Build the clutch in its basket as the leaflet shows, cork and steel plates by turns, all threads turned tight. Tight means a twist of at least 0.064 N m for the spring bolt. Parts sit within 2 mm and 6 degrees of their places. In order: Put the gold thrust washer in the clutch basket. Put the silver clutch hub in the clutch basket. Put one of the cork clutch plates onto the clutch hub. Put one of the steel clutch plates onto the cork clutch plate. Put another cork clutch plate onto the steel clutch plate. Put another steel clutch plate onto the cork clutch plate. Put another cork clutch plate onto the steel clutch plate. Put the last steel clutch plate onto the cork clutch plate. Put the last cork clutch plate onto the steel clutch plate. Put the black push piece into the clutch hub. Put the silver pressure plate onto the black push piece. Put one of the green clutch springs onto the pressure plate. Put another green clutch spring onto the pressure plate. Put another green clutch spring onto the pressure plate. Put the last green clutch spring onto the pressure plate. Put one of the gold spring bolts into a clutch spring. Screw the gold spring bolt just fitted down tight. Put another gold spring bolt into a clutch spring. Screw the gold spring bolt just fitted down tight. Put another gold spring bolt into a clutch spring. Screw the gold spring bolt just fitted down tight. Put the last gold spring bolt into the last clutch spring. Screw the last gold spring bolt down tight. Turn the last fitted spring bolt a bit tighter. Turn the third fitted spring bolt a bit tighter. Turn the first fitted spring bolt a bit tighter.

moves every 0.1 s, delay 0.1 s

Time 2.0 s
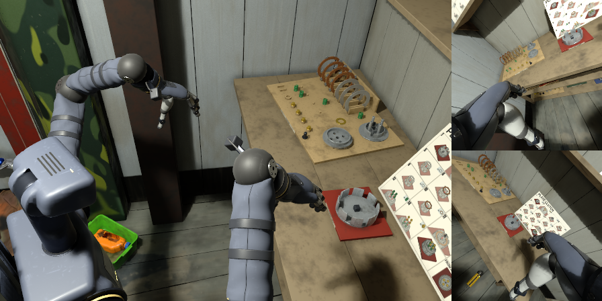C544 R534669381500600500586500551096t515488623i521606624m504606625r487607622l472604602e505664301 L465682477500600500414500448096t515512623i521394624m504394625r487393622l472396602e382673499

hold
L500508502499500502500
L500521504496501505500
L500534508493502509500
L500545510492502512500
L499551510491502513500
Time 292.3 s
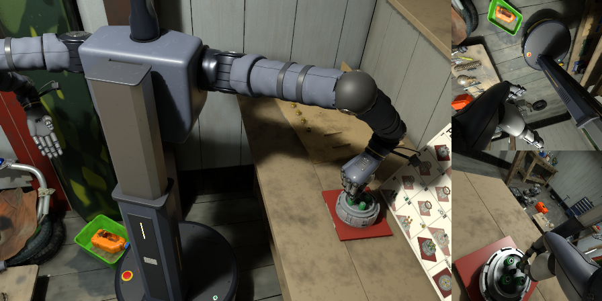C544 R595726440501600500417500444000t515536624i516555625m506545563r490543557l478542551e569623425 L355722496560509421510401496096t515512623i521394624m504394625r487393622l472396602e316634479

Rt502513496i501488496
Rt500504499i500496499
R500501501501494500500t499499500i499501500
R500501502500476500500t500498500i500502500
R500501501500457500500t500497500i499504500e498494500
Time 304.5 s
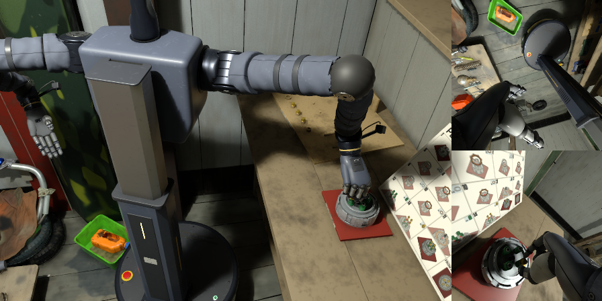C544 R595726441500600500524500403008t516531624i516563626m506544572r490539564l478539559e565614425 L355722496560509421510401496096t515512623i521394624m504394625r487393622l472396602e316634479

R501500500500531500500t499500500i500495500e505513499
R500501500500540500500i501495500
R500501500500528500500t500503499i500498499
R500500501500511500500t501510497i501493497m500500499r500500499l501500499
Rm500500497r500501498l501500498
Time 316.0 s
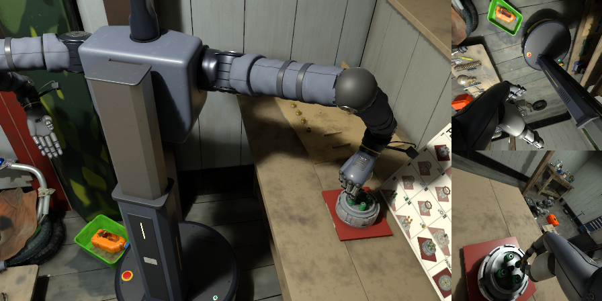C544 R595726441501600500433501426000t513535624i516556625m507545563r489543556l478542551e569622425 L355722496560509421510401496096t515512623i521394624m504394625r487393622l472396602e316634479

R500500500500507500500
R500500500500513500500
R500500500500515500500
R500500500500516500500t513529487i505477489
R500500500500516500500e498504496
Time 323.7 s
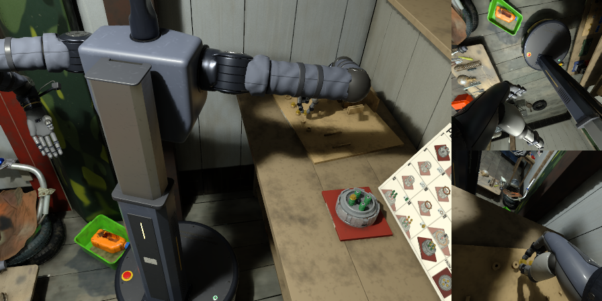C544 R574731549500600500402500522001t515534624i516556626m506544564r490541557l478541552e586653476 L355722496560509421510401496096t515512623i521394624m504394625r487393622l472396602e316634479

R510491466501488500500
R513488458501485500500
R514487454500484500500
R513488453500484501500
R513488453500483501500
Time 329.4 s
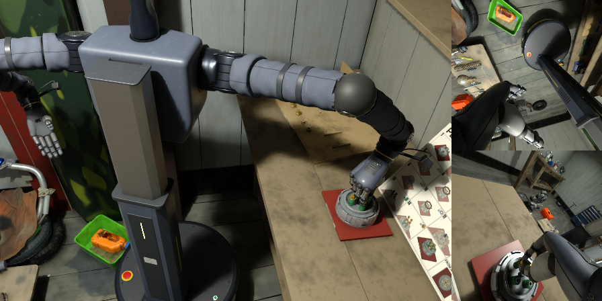C544 R601725435500600500413500451002t514534624i516555626m506545563r490542556l478542551e569627424 L355722496560509421510401496096t515512623i521394624m504394625r487393622l472396602e316634479

R500501500501550500500
R500501500500550500500
R500501500500550500500e488506484
R500501499501550500500
R500501499501550500500
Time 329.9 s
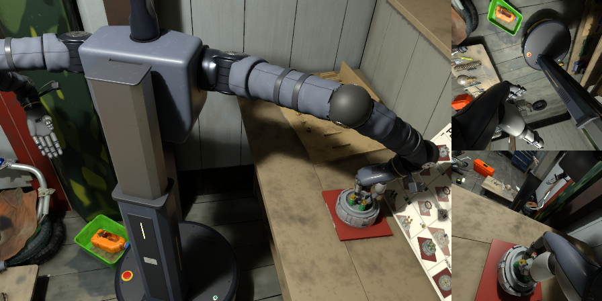C544 R601725436500600499410500543002t514534624i517556625m506545563r490543556l478542551e564630417 L355722496560509421510401497096t515512623i521394624m504394625r487393622l472396602e316634479

R500501499500550500500e474499476
R500501499500550499500
R500500499500550499500t504512496
R500500499500546500500
R499501499501529500500
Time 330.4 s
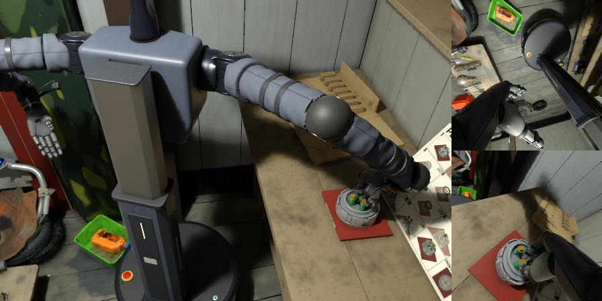C544 R601725436500600499482501598001t514535624i517556626m506545563r490543556l478542551e549626406 L355722496560509421510401496096t515512623i521394624m504394625r487393622l472396602e316634479

hold
hold
Rt505511497i501490496
R499500499t504508498i501492498
Rt501503499i500497499
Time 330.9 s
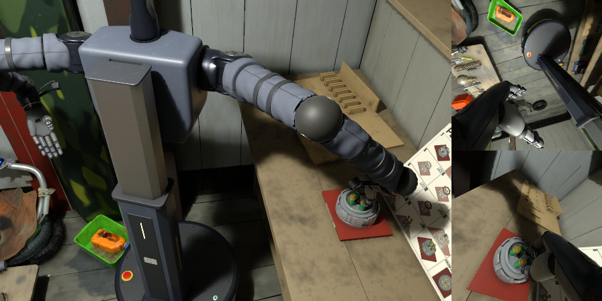C544 R601725436500600501499499600001t515535624i517557625m506545563r490543556l478542551e547625404 L355722496560509421510401496096t515512623i521394624m504394625r487393622l472396602e316634479

R499500499499495500500t499499500i500501500
R499501499499478500500t500498500i500502500e512507506
R500501500500461500500t500497500i500503500
R501501500500453500500t500496500i500503500
R501501500499452500500t500499500
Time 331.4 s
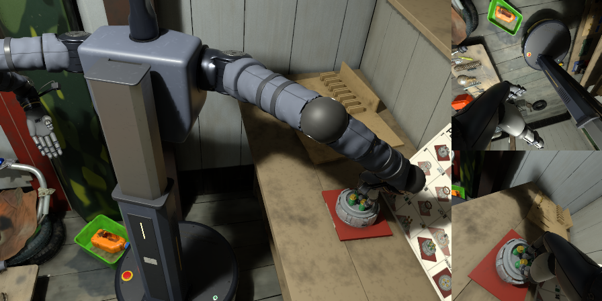C544 R601725436500600500459500591006t514532624i517560626m506545563r490543556l478542551e556629410 L355722496560509421510401496096t515512623i521394624m504394625r487393622l472396602e316634479

R500500501499452500500e525506521
R499499501500452500500
R499499500500452500500t500499500i499502499m500498503r500499504l501498502
R500500500499452500500t501499500m500499504l500499503
R500501500499452500500m500499507r500498506l500498506e512495515
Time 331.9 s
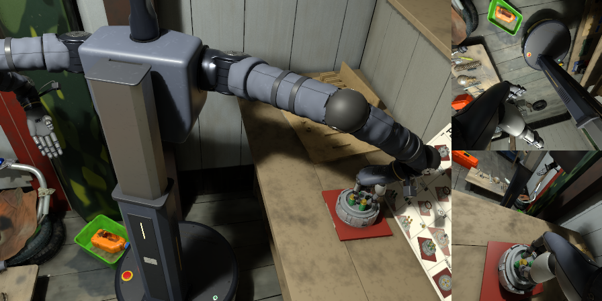C544 R600725435501600501405500531007t514531624i517562626m506544564r490542557l478541551e565630419 L355722496560509421510401496096t515512623i521394624m504394625r487393622l472396602e316634479

R500500500499452500500m500500505r500499504l500499504
R500499500500452500500i499500500r500500504e504492507
R500500500500452500500m500500502r500500502l501500502
R500500500499452500500m500500502r500500502e498490501
R500500500499453500500m500500502r500500502l500500502
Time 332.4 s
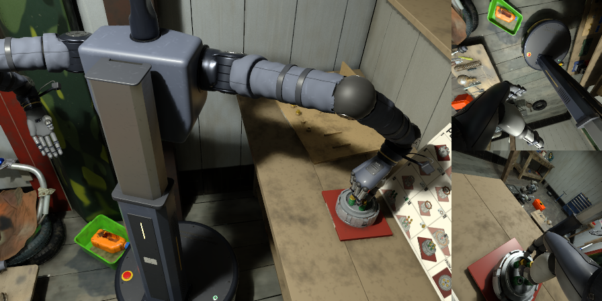C544 R601725435500600501425500434008t515530624i515564625m507543571r490541564l479539558e568624424 L355722496560509421510401496096t515512623i521394624m504394625r487393622l472396602e316634479

R500500500500453500500m500500502
R500500500500453500500m500500502l500500501e492485496
R500499500500453499500r500499501
R500499500500456499500e489485494
R500500500500473500500
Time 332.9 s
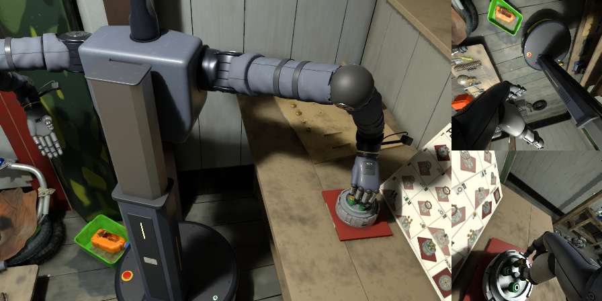C544 R601725435500600500506500400008t515530624i515564625m507543573r490540566l478539559e564616422 L355722496560509421510401496096t515512623i521394624m504394625r487393622l472396602e316634479

R500500500500491500500
hold
hold
hold
hold
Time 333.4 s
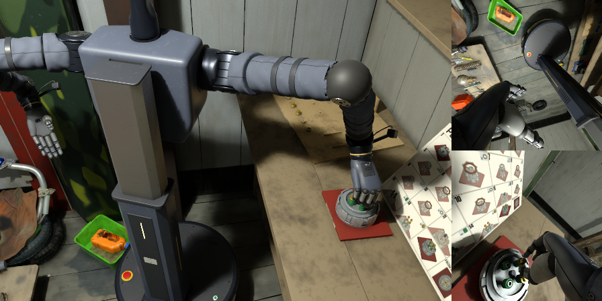C544 R601725435499600500522500402008t515530624i515564625m507543574r490540566l478539559e563615422 L355722496560509421510401496096t515512623i521394624m504394625r487393622l472396602e316634479

R501500500500501500500t500504500i500496500
R502501500500502500500
R502501500500502500500i501496500
R501500500500502500500t500501500i501496500
R500500500500503500500t500498500i500496500
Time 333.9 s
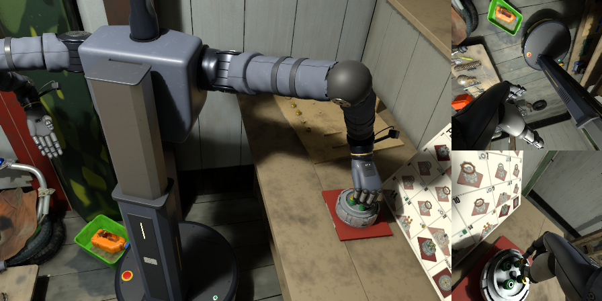C544 R601725435500600500519500402004t515533624i516560625m507543574r490540566l478539559e564615422 L355722496560509421510401496096t515512623i521394624m504394625r487393622l472396602e316634479

R500500500500506500500i500495500
R500500500500524500500t501503499i500498499
R500501500500544500500t501508498i501494497m500500498r500501498l501500498e510517504
R500501501500552500500m500500497r500500497
R500500501500553500500t502508498i501494498m500500497r500500497l501500497e508516504
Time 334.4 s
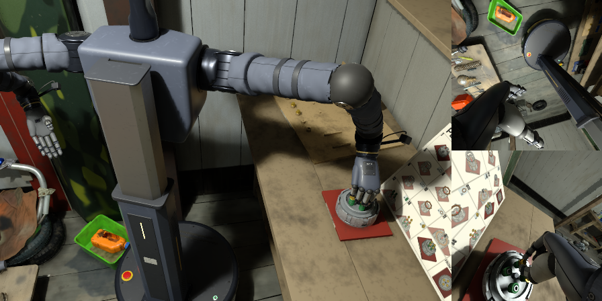C544 R601725435500600500472500404002t514533624i516557625m507543573r490540565l479539558e567621424 L355722496560509421510401496096t515512623i521394624m504394625r487393622l472396602e316634479

R500500500500553500500t502508498i501492498m500500497r500500497
R500500500500554501500t502509498i501491497m500500497r500500497l500500498e504515500
R500500500500554501500i502490497m500500497r500500497l500500498
R500501500500553500500
R500500500500553499500t502510497m500500497r500500497l500501498e492508488
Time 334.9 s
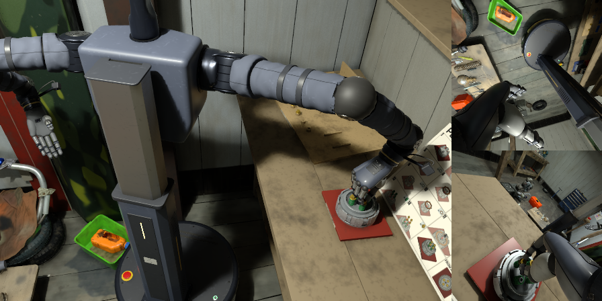C544 R601725436500600500406500465001t514534624i516557625m507544568r490540561l479539555e569627424 L355722496560509421510401496096t515512623i521394624m504394625r487393622l472396602e316634479

R501500500501553499500
R501500499501553500500m500500497r500501498l500501498
R501500499501553500500e479503477
R500501499500553500500
R500500499500553499500m500501498r499501499l500501499
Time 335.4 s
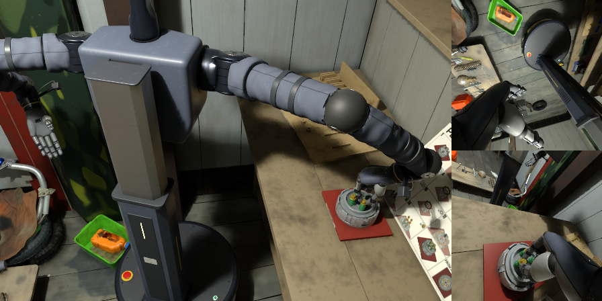C544 R601725436500600500422500562001t515535624i517557625m507544564r491541558l479541552e562630415 L355722496560509421510401496096t515512623i521394624m504394625r487393622l472396602e316634479

R500500499500553499500
R500500499500550499500e466489478
R500500499500531499500r500501499l500500499
hold
R500500499500501500500
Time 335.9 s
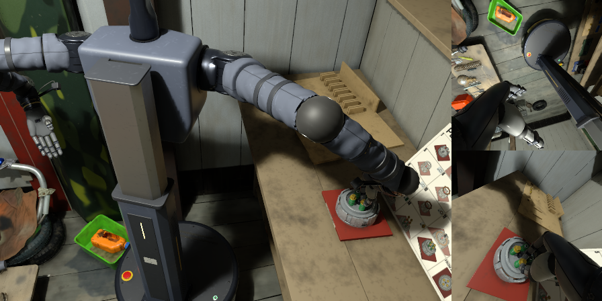C544 R601725436500600500499500600001t514535624i517557625m507545562r490542556l478542551e547625405 L355722496560509421510401496096t515512623i521394624m504394625r487393622l472396602e316634479

hold
Rt502507498i501493497r500501500
R500500500500499499500t500502499i500497499
R500500500500495499500t500499500i500501500r500499500
R500500500500478500500t500498500i500502500r500499500
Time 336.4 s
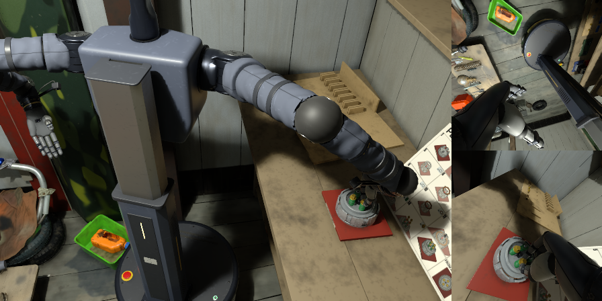C544 R601725436500600500499500600002t515535624i517558625m507545562r490543556l478542551e547626404 L355722496560509421510401496096t515512623i521394624m504394625r487393622l472396602e316634479

R500501500500461500500t500497500i500503500
R500501500500453500500t500497500
R500500500499452500500t500499500e529509521
R500500500499452501500
R499500500499452501500
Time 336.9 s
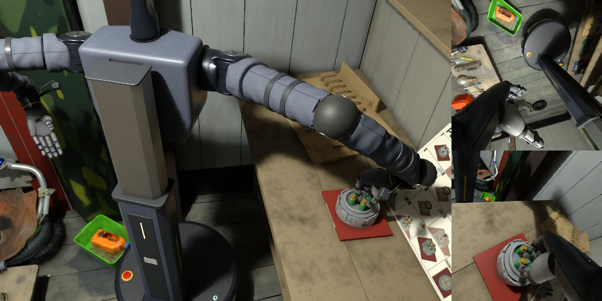C544 R601725436501600500429500570007t514531624i516562625m507545562r490542556l478542551e562630415 L355722496560509421510401496096t515512623i521394624m504394625r487393622l472396602e316634479

R499500500499452500500i500501500m500500501l500500501
R500500501500452500500t500499500i499502500m500499505r500498503l500500503e513497516
R500500501500452500500m500498507r500499506l500499503
R500500500499452500500m500498505r500499505l501498505
R499500499499452500500t501499501m499500506l501499503e504492507
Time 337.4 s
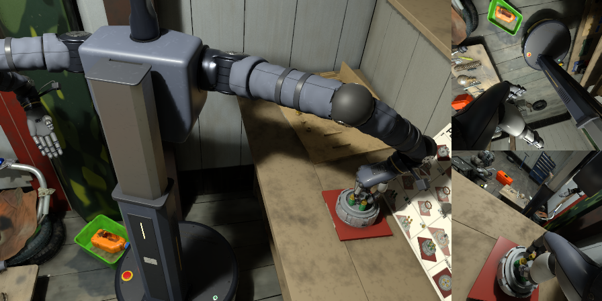C544 R601725436501600501401501485007t514531624i516564626m507543568r490540561l478541554e569627424 L355722496560509421510401496096t515512623i521394624m504394625r487393622l472396602e316634479

R500500500499452500500r500500502
R500500500500453500500m500501504r500500502l500500502e498490501
R500500500500453500500r500500502
R500499500500453499500r500500502l500500502e493488496
R500499500499453499500r500500502
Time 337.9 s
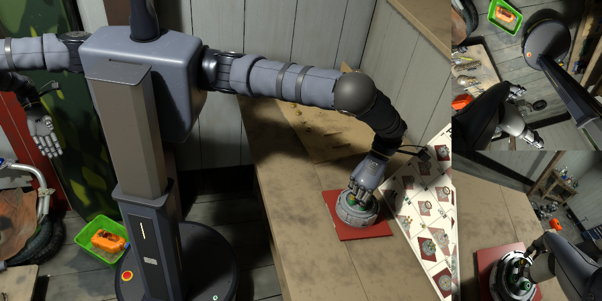C544 R601725435500600501453501412009t515530625i516564626m507543574r490540564l478540558e567621423 L355722496560509421510401496096t515512623i521394624m504394625r487393622l472396602e316634479

R501500500499452500500
R500500500500456500500l501499501e490483496
R500500500500473500500
R500500500
hold
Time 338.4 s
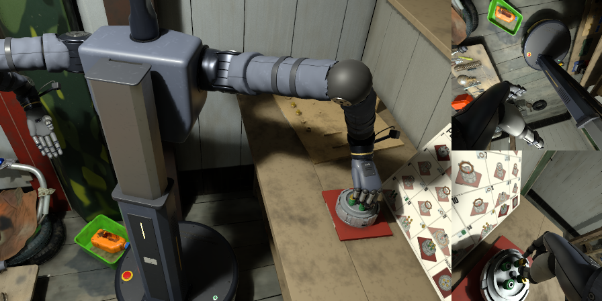C544 R601725435499600500522500402009t515530625i516564626m507543574r490540566l479539559e564615422 L355722496560509421510401496096t515512623i521394624m504394625r487393622l472396602e316634479

hold
hold
Rt500505500i500496500
R500500500500499500500t500506500i500495500
Rt500506500i501495500
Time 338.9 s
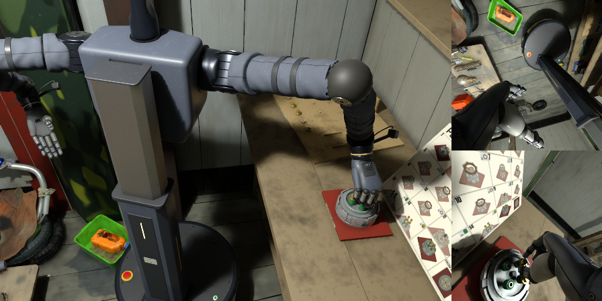C544 R601725435500600500521500402007t515531625i516563626m507543574r490540566l479539559e564615422 L355722496560509421510401496096t515512623i521394624m504394625r487393622l472396602e316634479

Rt500501500i501494500
Rt500504499i500497499
R500500499500503500500t500508497i500494497m500500499r500500499l500500499
R500501499500520499500t501510497i501494497m500500497r500500497l500500498e504509500
R500501500500539499500t501510497i501493498l500500497
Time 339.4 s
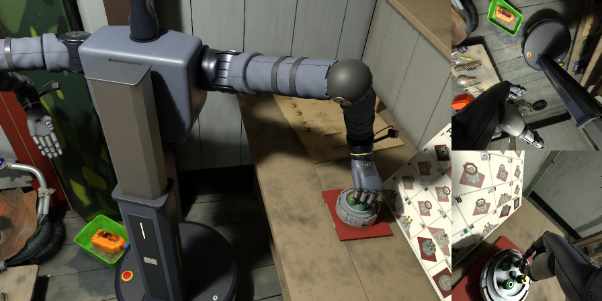C544 R601725435499600500521500402001t515534625i516558625m507543574r490540566l479539559e564615422 L355722496560509421510401496096t515512623i521394624m504394625r487393622l472396602e316634479

R501500500500547500500t502512497m500500497r500500497
R501500500500548501500i501492498m500500497r500500497l501501498e509517504
R500500500501549500500t503513496i502490497m500500497r500500497l501501498
R500501499501549500500t503513496m500500497r500500497l501501498
R500501499500549500500e504512501
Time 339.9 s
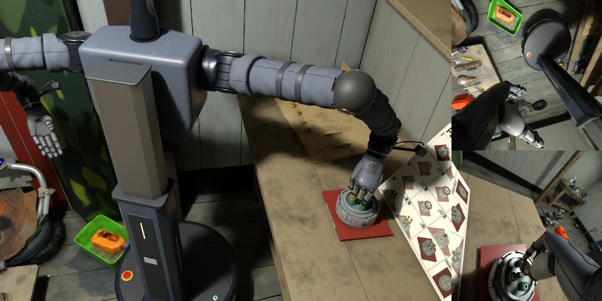C544 R601725436500600500441500420000t514535625i516558625m507544569r490540561l479540555e568623424 L355722496560509421510401496096t515512623i521394624m504394625r487393622l472396602e316634479

R500500500500549500500m500500497r500501497l500500498
R500501500500549500500e497511493
R500501499501549500500m500500497l500500498
R500500499501549500500
R500500500500549500500m500501498r499501499l500501499e488506484
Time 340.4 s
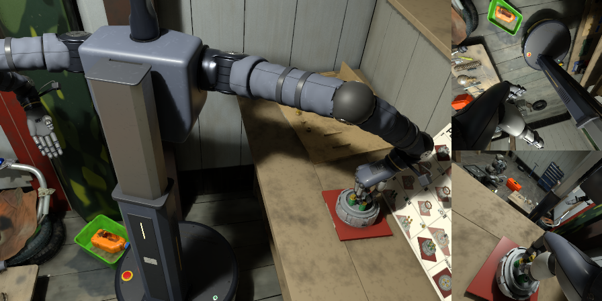C544 R601725436500600500400500509000t514535625i517557625m507544564r491541557l479540552e567629421 L355722496560509421510401496096t515512623i521394624m504394625r487393622l472396602e316634479

R501500500500549500500
R500500499501549500500
R500501499501549499500t504513496r500502499l500501499
R500501499500549499500e471494476
R500500500500548500500
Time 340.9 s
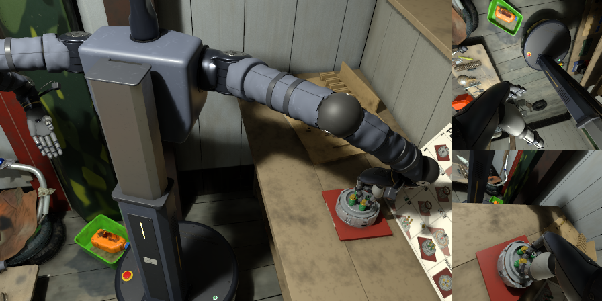C544 R601725436500600500441500581001t515536625i517558625m507545563r490542556l478541551e558629412 L355722496560509421510401496096t515512623i521394624m504394625r487393622l472396602e316634479

R500500499500545500500
R500500499500528500500
hold
R500500500500501499500
hold
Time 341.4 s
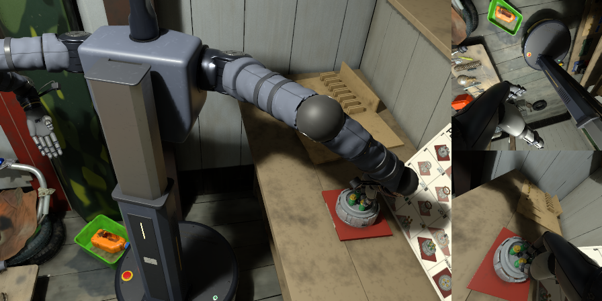C544 R601725436499600500499500600000t516536625i517558626m507545563r490543556l478542551e548625405 L355722496560509421510401496096t515512623i521394624m504394625r487393622l472396602e316634479

hold
R500500500500499500500t502509497i501492497
R500500500500495500500t500503499i500497499e501504500
R500501500500478500500t500499500i500501500e511508506
R500500500500461500500t500498500i500502500
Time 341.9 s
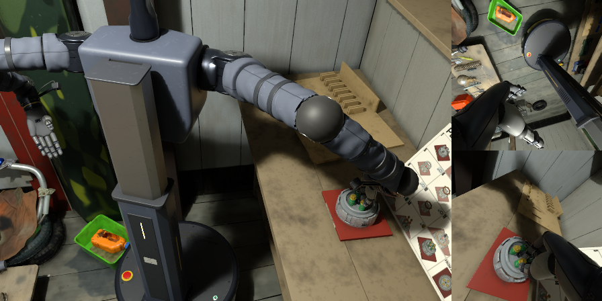C544 R601725436500600500491500600001t516535625i516559626m507545563r490543556l478542551e550627406 L355722496560509421510401496096t515512623i521394624m504394625r487393622l472396602e316634479

R500501500499454500500t500497500i500503500
R500501500499452500500t500496500i500503500
R500500500500452501500t499496500i499504500m500499505r500498504l500498504e525506522
R500500501500452501500m500499504r500499503l500499503
R499500501499452500500i499501500m499499508r500498506l501498505
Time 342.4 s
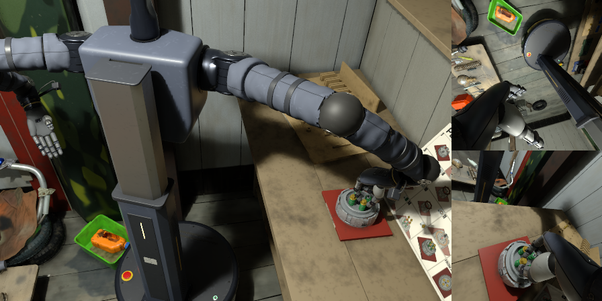C544 R601725436500600501417500555009t516530625i516564626m507544566r490542558l478541553e564630417 L355722496560509421510401496096t515512623i521394624m504394625r487393622l472396602e316634479

R499500500499452500500i500499500r500499504l501499503e514496517
R500500500500452500500m500501504r500500504l500500503
R500500500500453500500m500500502r500500502l500500503
R500500500499453500500m500500502r500500502l500500502e503493506
R500500501499452500500m500500502r500500502
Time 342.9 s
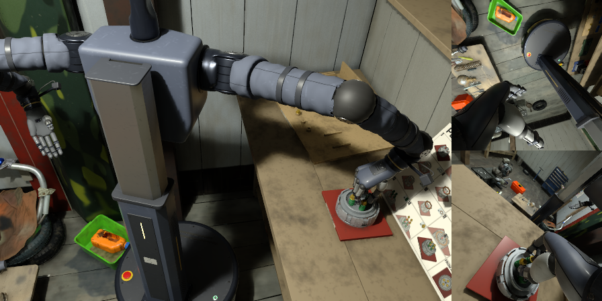C544 R601725435500600500406500467009t515530625i516564626m506543572r490541564l478540558e569627424 L355722496560509421510401496096t515512623i521394624m504394625r487393622l472396602e316634479

R500500500500452500500r500500502l501500501
R500500499500453500500r500499501e495488498
R501500500500453499500r500499501
R501499500500453499500
R500499500500453500500e490484494
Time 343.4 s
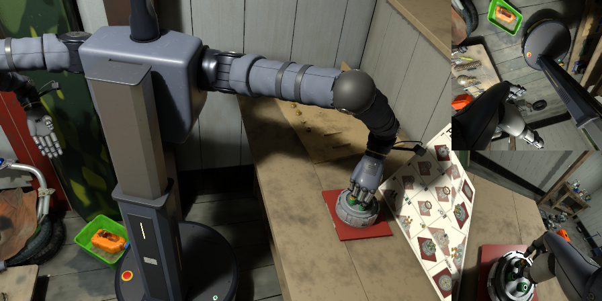C544 R601726435500600501462500408009t515530625i516564626m506544574r490540566l479539559e567621424 L355722496560509421510401496096t515512623i521394624m504394625r487393622l472396602e316634479

R500500500499456500500
R500500500500473499500
R500500500500491499500
hold
hold
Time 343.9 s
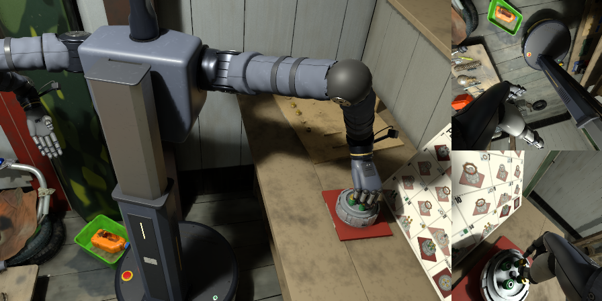C544 R601725435500600500522500403009t515530625i516564626m506544574r490540566l479539559e564615422 L355722496560509421510401496096t515512623i521394624m504394625r487393622l472396602e316634479

R500500500
hold
Rt500506500i500494500
R500500500500501500500
R500501500500502500500t500506500i501493500
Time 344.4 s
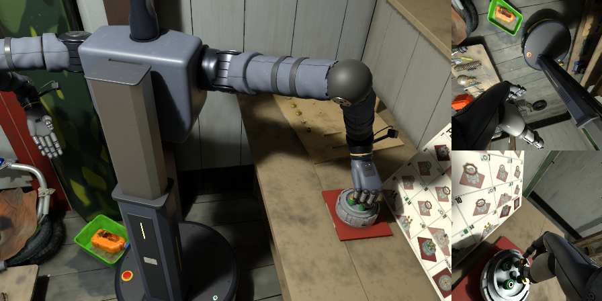C544 R601725435500600500522500402005t515532625i516561626m506544574r490540566l479539559e564615422 L355722496560509421510401496096t515512623i521394624m504394625r487393622l472396602e316634479

R500500499500502500500t500502499
Rt500506498i501494498r500500499
R500501500500502500500t501509497i501492497m500500497r500500497l500500498
R500501500500514500500e503508500
R500500500500535500500t501511497i501491497m500500497r500500497l500500497
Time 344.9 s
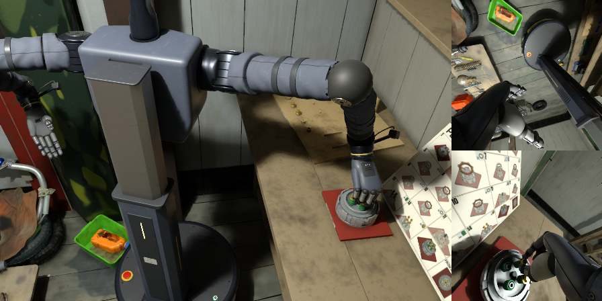C544 R601725435500600500510500401001t515534624i516557626m506544572r490540564l479540558e564617422 L355722496560509421510401496096t515512623i521394624m504394625r487393622l472396602e316634479

R500500500500549500500t501512497i501490497m500500497r500500497
R500501500500553501500t502514496i502489496m500500497r500500497l500500498e510517505
R500501500501553501500m500500497r500500497l501501498
R500501500501553500500e505515501
R500500500500554500500m500500497r500501497l500501498
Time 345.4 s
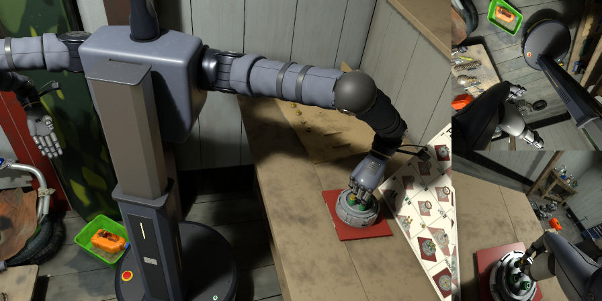C544 R601726435500600500422500437000t514535625i517557626m506544567r490540560l479540554e569625425 L355722496560509421510401496096t515512623i521394624m504394625r487393622l472396602e316634479

R500500500500554500500e499512495
R500501500500553500500t504513496m500500497l500500498
R500500500501553500500r499501498l500501498e490508486
R500500500501553500500
R501501499501553500500t504513496m500501498r500501499
